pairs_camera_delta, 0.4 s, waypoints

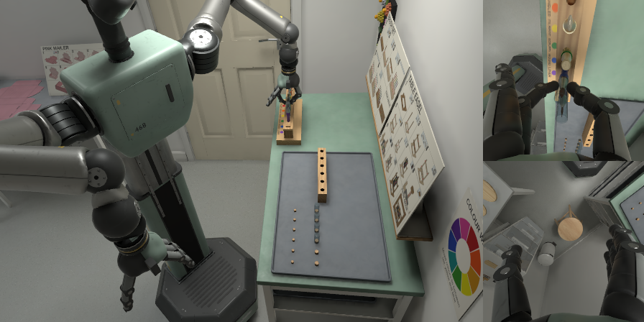R -181 253 763, 12 70 70, 71 -55 43, 126, tips 0 -75 145, 23 74 147, 0 74 147, -23 74 147. L 204 -261 1559, 8 69 72, 99 4 -16, 11, tips 0 14 143, 23 -83 144, 0 -14 145, -23 -87 142. Base. Camera 1114, -12 -70 -70

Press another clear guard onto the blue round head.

R: position x=+2 y=-2 z=+0 rotation rx=-0.1 ry=-0.1 rz=+0.1 | L: position x=+1 y=+0 z=+1 rotation rx=-0.1 ry=-0.1 rz=+0.2 grip=+2 thumb thumb_x=+0 thumb_y=+1 thumb_z=+0 index index_x=+0 index_y=-1 index_z=+0 middle middle_x=+0 middle_y=+0 middle_z=+0 ring ring_x=+0 ring_y=+0 ring_z=+0 | base forward=+0 left=+0 turn_left=+0.0
